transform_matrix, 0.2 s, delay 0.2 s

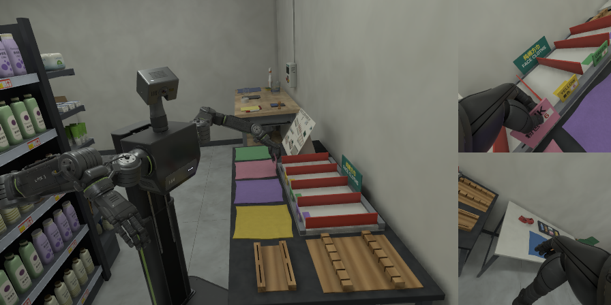R 357 -440 377, 0 0 -100, 100 0 0, 81, tips 13 -10 103, 18 89 104, 3 90 105, -11 90 102, -24 88 86. L 257 628 118, 11 -11 -99, -95 -30 -7, 0, tips 14 -34 104, 18 -45 106, 4 -43 105, -10 -39 102, -23 -41 92. Base. Camera 881 -773 782, -52 77 -37, 85 52 -10
right matrix: -0.001 1.000 -0.001 0.357 1.000 0.001 0.001 -0.440 0.001 -0.001 -1.000 0.377; gripper: 0.081; thumb: 0.013 -0.010 0.103; index: 0.018 0.089 0.104; middle: 0.003 0.090 0.105; ring: -0.011 0.090 0.102; little: -0.024 0.088 0.086
left matrix: 0.289 -0.951 0.107 0.257 -0.948 -0.300 -0.108 0.628 0.135 -0.070 -0.988 0.118; gripper: 0.000; thumb: 0.014 -0.034 0.104; index: 0.018 -0.045 0.106; middle: 0.004 -0.043 0.105; ring: -0.010 -0.039 0.102; little: -0.023 -0.041 0.092
base: 0.000 0.000 0.000

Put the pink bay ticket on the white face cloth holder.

right matrix: 0.000 1.000 -0.002 0.358 1.000 0.000 0.001 -0.440 0.001 -0.002 -1.000 0.377
left matrix: 0.289 -0.951 0.110 0.267 -0.949 -0.300 -0.097 0.692 0.125 -0.076 -0.989 0.084; thumb: 0.013 -0.061 0.090; index: 0.015 -0.022 0.094; middle: 0.004 -0.040 0.103; ring: -0.009 -0.033 0.098; little: -0.023 -0.041 0.091
